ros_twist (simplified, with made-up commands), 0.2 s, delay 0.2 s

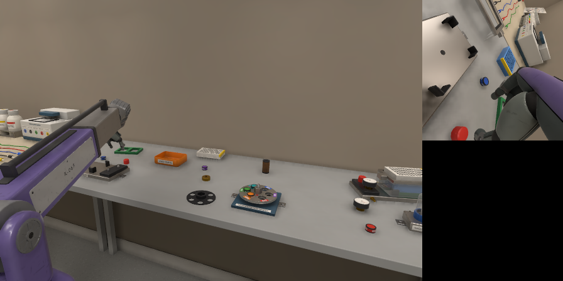R 728 343 86, 38 -3 -92, 5 100 -1, 32, tips 15 13 122, 16 83 123, 6 36 87, -8 31 78, -18 32 70. Base. Camera -132 -501 431, 88 38 -27, 40 -92 0

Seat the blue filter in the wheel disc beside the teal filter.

twist: {linear: {x: 0.034, y: 0.206, z: -0.066}, angular: {x: 0.00, y: -0.02, z: 0.05}}
gripper: {position: 0.032}
thumb: {thumb_x: 0.000, thumb_y: 0.000, thumb_z: 0.000}
index: {index_x: 0.000, index_y: 0.000, index_z: 0.000}
middle: {middle_x: 0.000, middle_y: 0.000, middle_z: 0.000}
ring: {ring_x: 0.000, ring_y: 0.000, ring_z: 0.000}
little: {little_x: 0.000, little_y: 0.000, little_z: 0.000}
cmd_vel: {linear: {x: 0.000, y: 0.000}, angular: {z: 0.00}}
